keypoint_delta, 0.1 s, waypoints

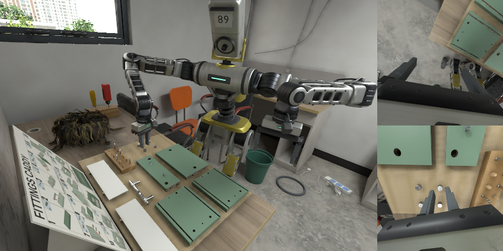R -183 480 775, 0 100 0, -54 0 -84, 26. L 310 342 537, 0 100 0, -84 0 55, 110. Base. Camera 533, 3 43 90, 100 -6 0

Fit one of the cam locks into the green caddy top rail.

R501518500 L500500500
